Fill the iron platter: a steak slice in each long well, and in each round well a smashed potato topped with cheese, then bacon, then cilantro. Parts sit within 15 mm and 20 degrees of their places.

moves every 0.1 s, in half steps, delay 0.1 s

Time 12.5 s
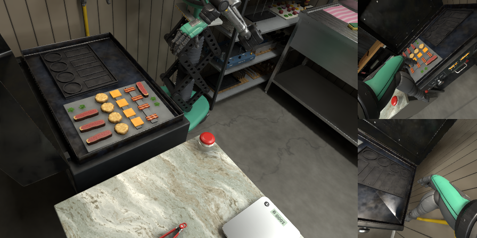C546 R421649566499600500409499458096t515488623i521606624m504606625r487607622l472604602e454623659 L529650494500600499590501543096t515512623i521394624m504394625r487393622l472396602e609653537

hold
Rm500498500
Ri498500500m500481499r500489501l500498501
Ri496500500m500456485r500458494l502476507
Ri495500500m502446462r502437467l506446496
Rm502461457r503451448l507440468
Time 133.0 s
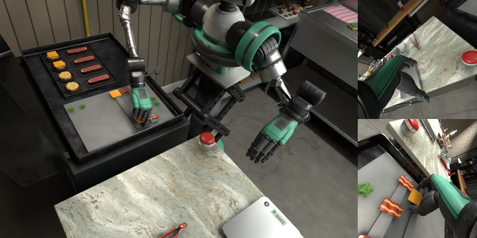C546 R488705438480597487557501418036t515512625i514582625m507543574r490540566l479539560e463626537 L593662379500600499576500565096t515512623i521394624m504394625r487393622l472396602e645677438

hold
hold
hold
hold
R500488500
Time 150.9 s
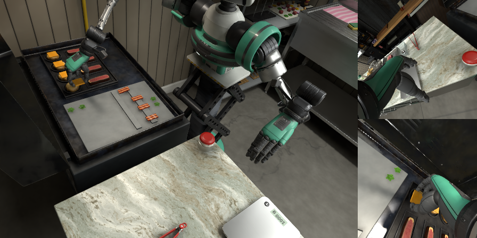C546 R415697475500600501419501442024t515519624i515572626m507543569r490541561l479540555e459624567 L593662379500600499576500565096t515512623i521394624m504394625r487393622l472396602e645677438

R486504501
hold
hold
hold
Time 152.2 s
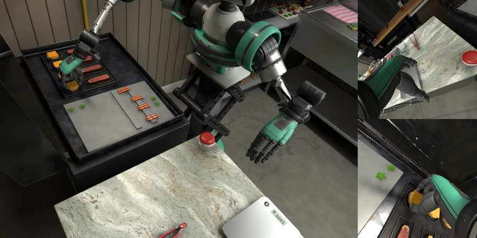C546 R411702475500600501419500442026t515517624i515574626m507543569r490541561l479540555e459627565 L593662379500600499576500565096t515512623i521394624m504394625r487393622l472396602e645677438

Rt500495500i500507500m500500501r500500501l500500501
Rt500497500m500500503r500500502l500500502
Rm500500504r500499503l500499503
R505490499t500498500i500502500r500500502l500499503
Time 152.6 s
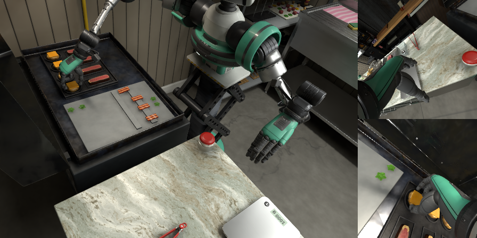C546 R411702475500600501419500442033t515514624i515580626m507543571r491541562l479540557e459627565 L593662379500600499576500565096t515512623i521394624m504394625r487393622l472396602e645677438

R519470499t500494500i500506500r500500502
R543458497i500505500m500500501r500500502e503476515
R579468495500502500500e504472516
R609486491
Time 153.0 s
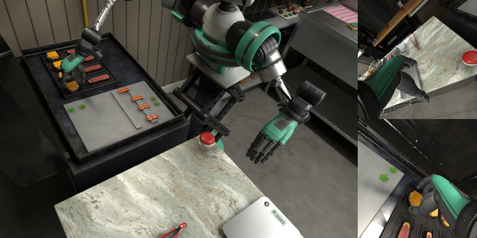C546 R417696475499600500419500442041t515509624i515585626m507543574r491540565l478539559e459623568 L593662379500600499576500565096t515512623i521394624m504394625r487393622l472396602e645677437

R622492489500502500500
R622500492
R622500492501502498500
R623500490503502499500e500488475
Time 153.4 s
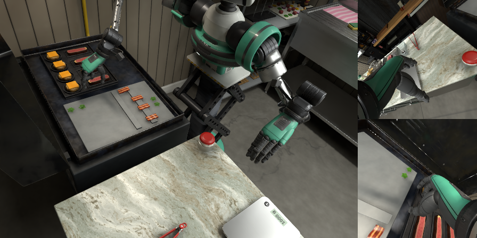C546 R441695473499600500418499443042t515508624i515586626m507543574r491540566l478539559e459621568 L593662379500600499576500565096t515512623i521394624m504394625r487393622l472396602e645677438

R623500490503502499500e500488463
R622500489501502498500e503488451
R622502489501502498500e502494444
R613506491500502500500e505496438
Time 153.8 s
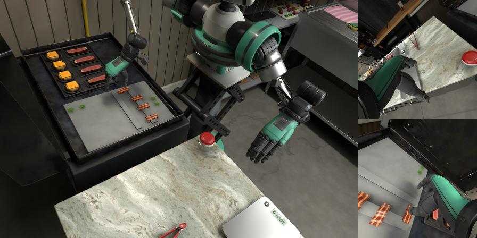C546 R465695470499600500417500445042t515508624i515586626m507543574r491540566l478539559e460619559 L593662379500600499576500565096t515512623i521394624m504394625r487393622l472396602e645677438

R594518494e505504443
R563526495e503506454
R532518497e503508474
hold
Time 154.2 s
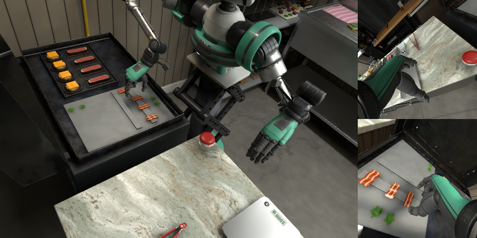C546 R482699469499600500416499445042t515508624i515586626m507543574r491540566l478539559e461620550 L593662379500600499576500565096t515512623i521394624m504394625r487393622l472396602e645678437

hold
hold
hold
hold
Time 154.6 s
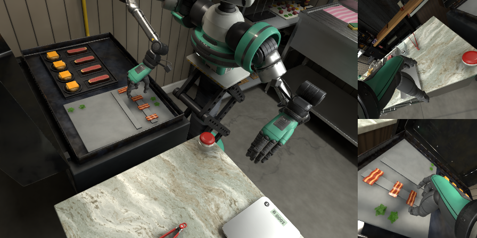C546 R482699469499600500416499445042t515508624i515586626m507543574r491540566l478539559e461620550 L593662379500600499576500565096t515512623i521394624m504394625r487393622l472396602e645677437

hold
R498510499
R498520499
R498526499
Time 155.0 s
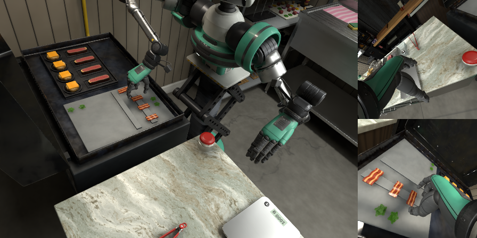C546 R482701469499600500416499445042t515508624i515586626m507543574r491540566l478539559e460621550 L593662379500600499576500565096t515512623i521394624m504394625r487393622l472396602e645677437

R499522497t500504500i500499500
R500518500t500506500i500496500
R500510500
Rt500504500i500496500
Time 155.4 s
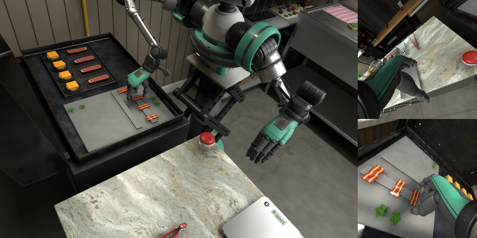C546 R482704469499600500416499445035t515513624i515582626m507543574r491540566l478539559e460624549 L593662379500600499576500565096t515512623i521394624m504394625r487393622l472396602e645677437

Rt500503500i500496500
Rt500503500i500495500
Rt500503500i500495500
Rt501499500i500498500
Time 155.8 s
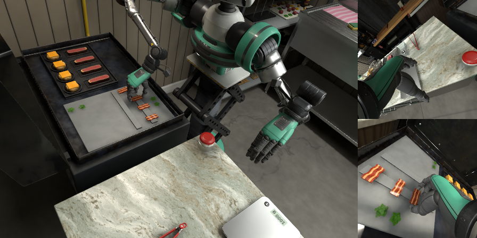C546 R482704469499600500416499445031t514515624i515578626m507543574r491540566l478539559e460624549 L593662379500600499576500565096t515512623i521394624m504394625r487393622l472396602e645677437

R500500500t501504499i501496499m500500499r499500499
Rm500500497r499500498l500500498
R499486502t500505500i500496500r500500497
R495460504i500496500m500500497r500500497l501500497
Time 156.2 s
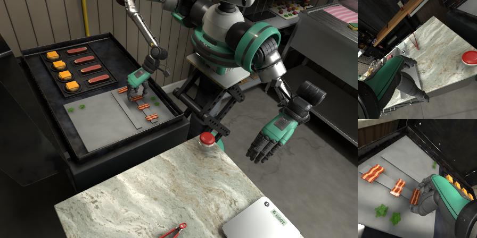C546 R482704469499600500416499445030t515516624i515577625m507543571r490540564l478539558e460623549 L593662379500600499576500565096t515512623i521394624m504394625r487393622l472396602e645677437

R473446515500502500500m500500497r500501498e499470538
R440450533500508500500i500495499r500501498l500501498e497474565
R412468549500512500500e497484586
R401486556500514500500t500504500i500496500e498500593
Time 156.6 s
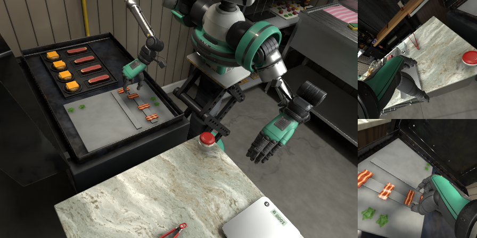C546 R472694474499600500414499449024t515519624i515572625m507543569r490541561l478540555e460619561 L593662379500600500576501565096t515512623i521394624m504394625r487393622l472396602e645677438

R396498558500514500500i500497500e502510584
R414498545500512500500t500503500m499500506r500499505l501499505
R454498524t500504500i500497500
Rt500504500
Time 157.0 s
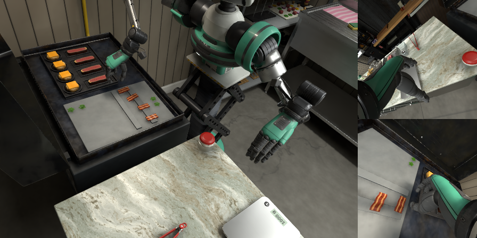C546 R455694483500600500410500455018t515523624i515570625m506543573r490540565l479539559e460620574 L593662379500600499576500565096t515512623i521394624m504394625r487393622l472396602e645677437

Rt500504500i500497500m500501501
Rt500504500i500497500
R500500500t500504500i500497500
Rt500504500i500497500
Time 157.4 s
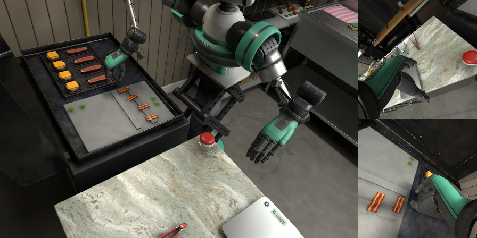C546 R456694483499600500411500455012t515528624i516566625m506544574r490540566l479539560e460620574 L593662379500600500576500565096t515512623i521394624m504394625r487393622l472396602e645677438

Rt500493500i500506500
Rt499487500i499512500
Rt500482500i500517500
Rt500485500i500514500
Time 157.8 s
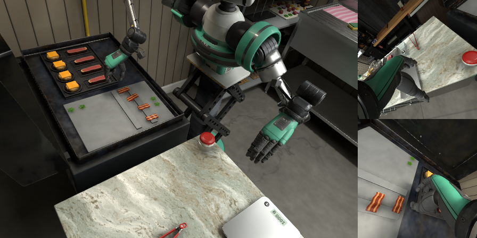C546 R456694483499600500410500455029t515517625i515577625m506544574r490540566l479539560e460620574 L593662379500600499576500565096t515512623i521394624m504394625r487393622l472396602e645677438

hold
hold
hold
hold
hold
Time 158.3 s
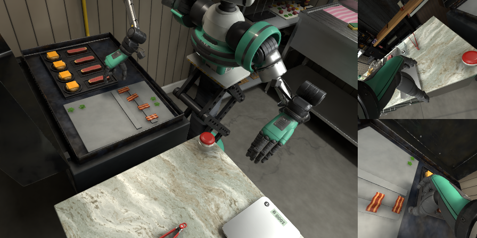C546 R456694483499600500410500455042t515508625i515585625m506544574r490540566l479539560e460620574 L593662379500600499576500565096t515512623i521394624m504394625r487393622l472396602e645677438

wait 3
R507480495
R517462487500498500500
R542462467500494500500
R566476448500492500500e499480433
R582490436500492500500e501478413
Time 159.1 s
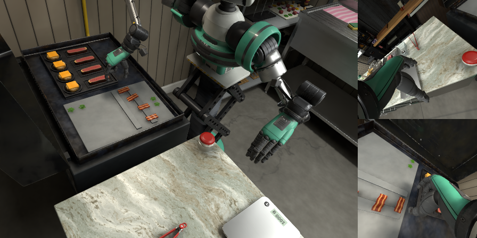C546 R461689479499600500412500453042t515508625i515585625m506544574r490540566l479539560e460617568 L593662379500600499576500565096t515512623i521394624m504394625r487393622l472396602e645677438

R584496433500492500500e506484404
R585502436500492500500e510492406
R585500436500492500500e514498407
R580516440498492499500e520502408
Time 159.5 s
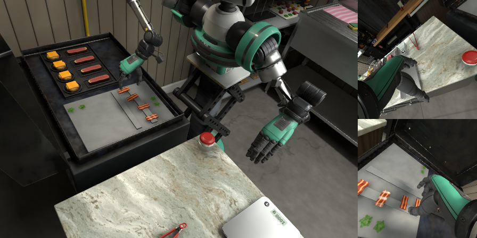C546 R478688466499600500414499449042t515508625i515585625m506544574r490540566l479539560e462615549 L593662379500600499576500565096t515512623i521394624m504394625r487393622l472396602e645677437

R573532445498492499500
R549548463
R524552482
R505538496
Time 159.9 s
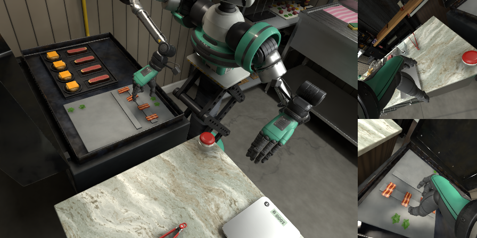C546 R491695456499600500416499445042t515508625i515585625m506544574r490540566l479539560e465619535 L593662379500600499576500565096t515512623i521394624m504394625r487393622l472396602e645677437

hold
R499500502
hold
hold
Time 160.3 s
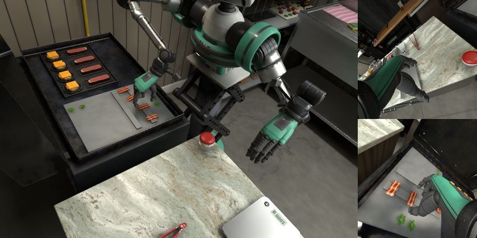C546 R491698456499600500416499445042t515508625i515585625m506544574r490540566l479539560e465620535 L593662379500600499576500565096t515512623i521394624m504394625r487393622l472396602e645677437

hold
hold
R499510502
R499522502
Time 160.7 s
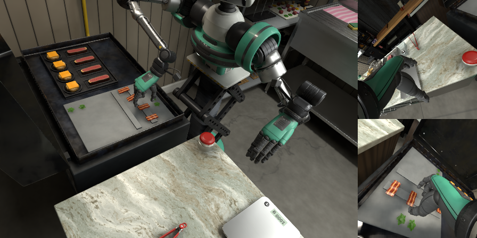C546 R491699456499600500416499445042t515508625i515585625m506544574r490540566l479539560e465620535 L593662379500600499576500565096t515512623i521394624m504394625r487393622l472396602e645677437

R500528500
R498524499t500503500i500497500
R500518500501500498500t500505500i500494500
R500510500t500505500
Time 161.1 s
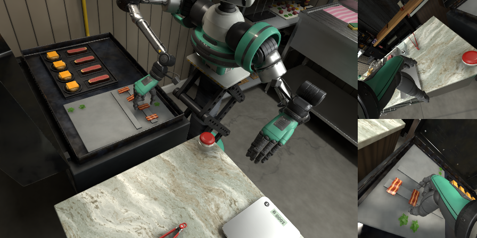C546 R491704456499600500416500445038t515510625i515582625m506544574r490540566l479539560e465623534 L593662379500600499576500565096t515512623i521394624m504394625r487393622l472396602e645677437

R500504500t500504500i500495500
Rt500503500i500495500
Rt500503500i500495500
Rt500504500i499496500
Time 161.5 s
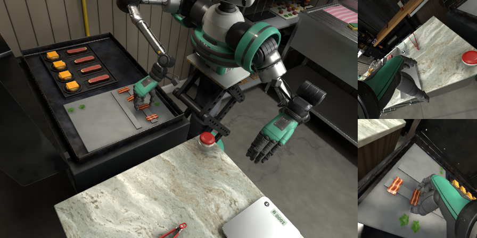C546 R491704456500600500416500445032t515514625i515577625m506544574r490540566l479539560e465624534 L593662379500600499576500565096t515512623i521394624m504394625r487393622l472396602e645677437

Rt500502500i500498500l500500499
Rt501506499i501495499m500500497r500501498l500500497
Ri501494499r500500497
R500492500t500507499i500493499m500500497r500500497l501500497
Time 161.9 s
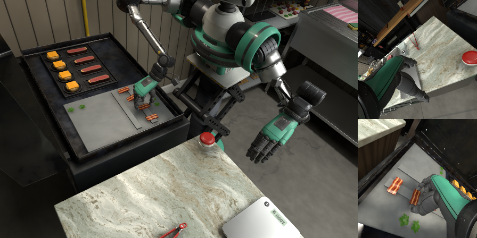C546 R491704456500600500416500445030t515515624i516576625m506544572r490540564l479539557e465624534 L593662379500600499576500565096t515512623i521394624m504394625r487393622l472396602e645677437

R500478500m500500497r500500497l501500498e503480502
R490462506m500500497r500500497l500500498e496474519
R472448516499502502500m500500497r500500497l500500498e491466536
R451460534500506500500
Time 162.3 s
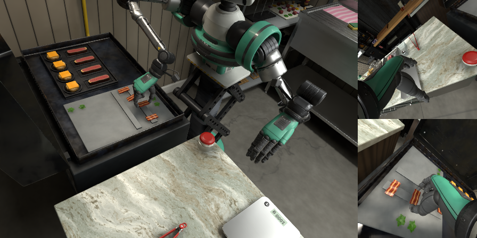C546 R488698457500600500416500445029t515515624i515575625m506544568r490540560l479540555e464620537 L593663379500600500576500565096t515512623i521394624m504394625r487393622l472396602e645677437

R426466545500508500500m500500497r500501498l500501498
R413488556501510498500
R407496558500512500500e485500583
R407500558500512500500r499501499e491498580
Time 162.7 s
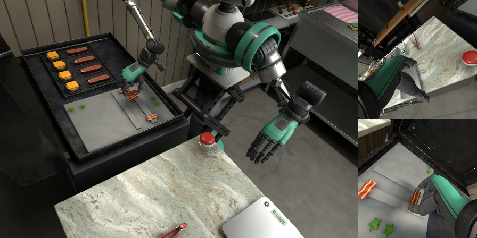C546 R472694467500600500413500451029t515515624i515575625m506544565r490541559l478540553e460618553 L593662379500600500576500565096t515512623i521394624m504394625r487393622l472396602e645677437

R407500558502512501500
R407502558502512501500
R406498555499512502500
R407498558499512502500e505510567
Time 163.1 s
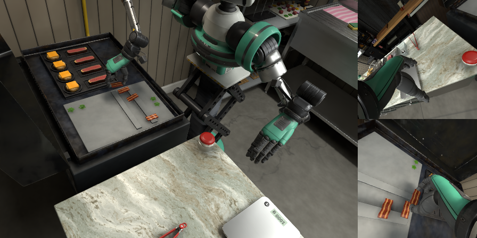C546 R454694479500600500409500458029t515515624i515575625m506544565r490542558l478541553e460620569 L593662379500600500576500565096t515512623i521394624m504394625r487393622l472396602e645677438

R409500559502512501500e507504560
R407498558502512501500e509504556
R408498556500512500500
R408500556500512500500
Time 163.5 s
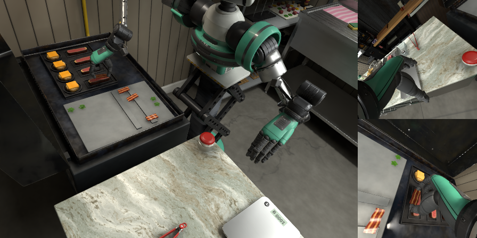C546 R435694490500600500406500466029t515515624i515575625m506544565r490542558l478541553e461621581 L593662379500600500576500565096t515512623i521394624m504394625r487393622l472396602e645677437

R408498556499512502500
R407500558499512502500e509510533
R407500558500512500500e508504526
R407498558502512501500e506502517
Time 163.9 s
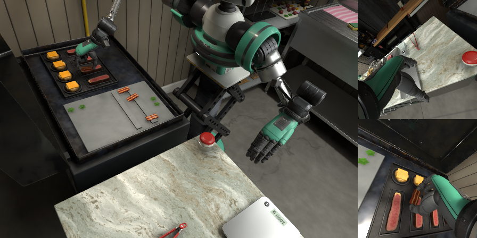C546 R417694502500600500403500474029t515515624i515575625m506544565r490542558l478541553e463623588 L593662379500600499576501565096t515512623i521394624m504394625r487393622l472396602e645677438

R407500558502512501500e504506514
R408498556499512502500e502508508
R408498556499514502500e501504503
R409500559499514502500e498504496
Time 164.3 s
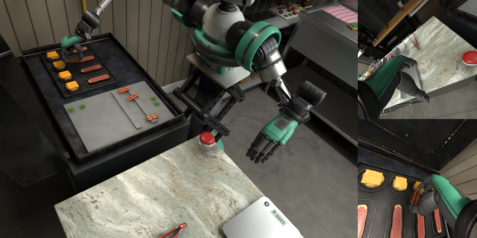C546 R398694513500600500402500482029t515516624i515575625m506544565r490542558l478541553e464625590 L593662379500600499576500565096t515512623i521394624m504394625r487393622l472396602e645677438

R407498558502512501500
R411500555502508501500
R416500551499504502500
R429502544499502502500
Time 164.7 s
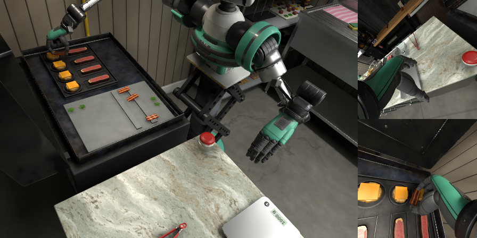C546 R380694524500600501401500488029t515516624i515575625m506544565r490542558l478541553e462626587 L593662379500600499576500565096t515512623i521394624m504394625r487393622l472396602e645677438

R445506535
R466508520
R484504507
hold
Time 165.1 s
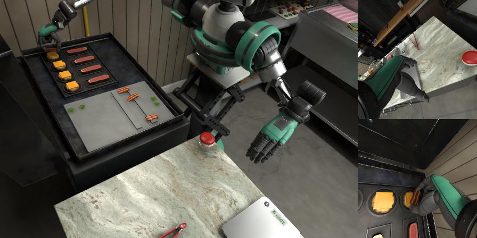C546 R372696529500600501401500489029t515516624i515575625m506544565r490542558l478541553e461628584 L593662379500600499576500565096t515512623i521394624m504394625r487393622l472396602e645677438

hold
Rt499506500i501494500
hold
hold
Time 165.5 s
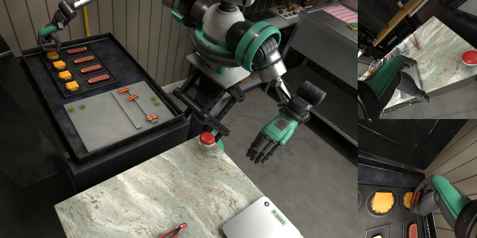C546 R372696529499600501401499489029t514515624i515575626m506544565r490542558l478541553e461628584 L593662379500600499576500565096t515512623i521394624m504394625r487393622l472396602e645677438

hold
R501516503
R501532503t501505499i501495499
R501530503t500502500i500498500
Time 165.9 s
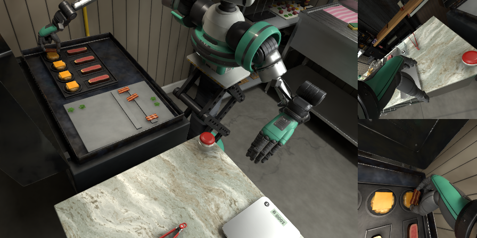C546 R372699530499600501401499489029t514515624i515575626m506544565r490542558l478541553e461629584 L593662379500600499576500565096t515512623i521394624m504394625r487393622l472396602e645677437

Rt500499500i500501500
R500502500t500499500i500501500
Rt500498500i500502500
Rt500498500i500502500
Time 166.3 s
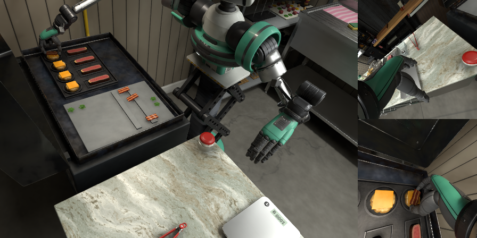C546 R372700530499600501401499489032t514513624i515577626m506544565r490542558l478541553e461629583 L593662379500600499576500565096t515512623i521394624m504394625r487393622l472396602e645677437

Rt500495500i500507500m500500501r500500501l500500501
Rt501495500i500507500m500500505r500499504l500499504
Rt501497500m500500506r500499504
R506488497t501498500i500503500m500500506r500500504l501499504e502488504
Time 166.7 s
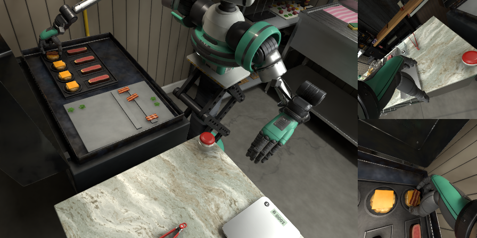C546 R372700530499600501401499489040t514509625i515584626m506544570r490541561l478540556e461629583 L593662379500600499576500565096t515512623i521394624m504394625r487393622l472396602e645677437

R518468489m500500504r500501503
R538458473499498497500r500500502
R568468454499494497500r500500502l500500502
R590484439500490500500m500500501
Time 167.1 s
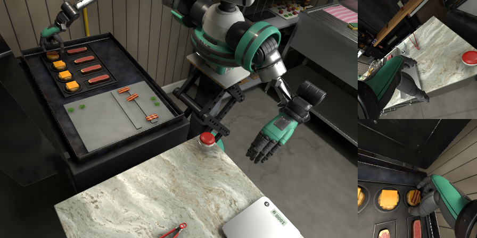C546 R380694525500600500401500487042t515508624i515586626m506544573r490541565l479539559e462626587 L593662379500600499576500565096t515512623i521394624m504394625r487393622l472396602e645677437

R600494433502488501500r500499501e506490517
R601500431501488498500r500499501e503490506
R601500431499488497500e502490497
R601502431499488497500e500492493
